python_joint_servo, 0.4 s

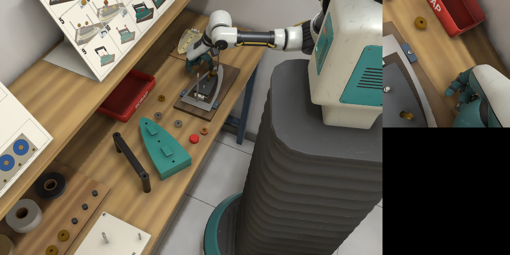R joints -10 30 104 23 -68 4, 359 -386 55, -21 -8 -97, 98 3 -22, 40, tips 11 8 124, 15 82 125, 6 43 74, -10 40 66, -21 39 60. Torso joints 457. Base. Camera 276 642 1035, 7 -61 -79, -99 -12 1
arm.servo_j([-0.175, 0.517, 1.808, 0.405, -1.182, 0.071])
arm.gripper.move(0.040)
arm.move_thumb(0.011, 0.008, 0.124)
arm.move_index(0.015, 0.082, 0.125)
arm.move_middle(0.006, 0.043, 0.074)
arm.move_ring(-0.010, 0.040, 0.066)
arm.move_little(-0.021, 0.039, 0.060)
torso.move(0.457)
base.move(0.000, 0.000, 0.000)

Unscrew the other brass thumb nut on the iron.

arm.servo_j([-0.207, 0.440, 1.874, 0.323, -1.218, 0.081])
arm.gripper.move(0.033)
arm.move_thumb(0.018, 0.014, 0.124)
arm.move_index(0.016, 0.082, 0.125)
arm.move_middle(0.006, 0.043, 0.075)
arm.move_little(-0.021, 0.040, 0.060)
